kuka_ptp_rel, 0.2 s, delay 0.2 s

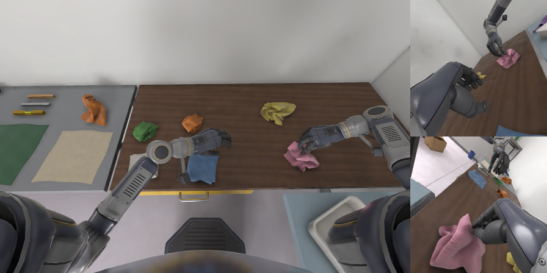R joints 69 65 -85 46 114 -99 -116, 417 -400 873, -1 25 -97, -4 97 25, 0, tips 13 43 124, 22 51 126, 2 50 125, -12 47 122, -27 49 109. L joints 71 19 -102 104 67 -43 -51, 396 -65 921, 21 -52 -83, -31 77 -56, 36, tips 15 -22 124, 21 -72 125, 4 -72 125, -12 -73 122, -28 -74 109. Torso joints 623. Base. Head 0 57. Camera 102 -2 1471, 54 0 -84, 0 -100 0

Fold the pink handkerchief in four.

R: PTP_REL {A1 -0.36, A2 -0.03, A3 -0.22, A4 -0.42, A5 -0.54, A6 -0.16, A7 -1.12}
L: PTP_REL {A1 -0.05, A2 -0.01, A3 0.06, A4 -0.02, A5 0.00, A6 -0.01, A7 -0.01}
